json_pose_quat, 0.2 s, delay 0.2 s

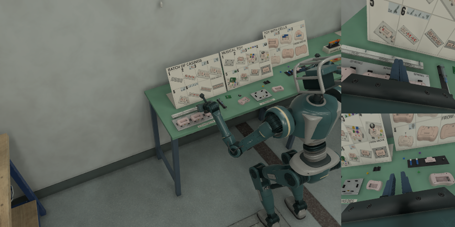R 473 -356 972, 82 13 -56, 15 -99 -1, 16. L 545 443 885, 81 1 -58, 2 -100 0, 0. Base. Camera -792 1158 2242, 68 -25 -68, -40 -92 -6
{"right": {"position": [0.473, -0.356, 0.972], "rotation": [0.041, -0.881, -0.064, -0.467], "gripper": 0.016}, "left": {"position": [0.545, 0.443, 0.885], "rotation": [0.004, -0.889, -0.008, -0.458], "gripper": 0.000}, "base": [0.000, 0.000, 0.000]}

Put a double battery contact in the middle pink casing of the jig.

{"left": {"position": [0.497, 0.503, 0.883], "rotation": [0.007, -0.888, -0.015, -0.459]}}
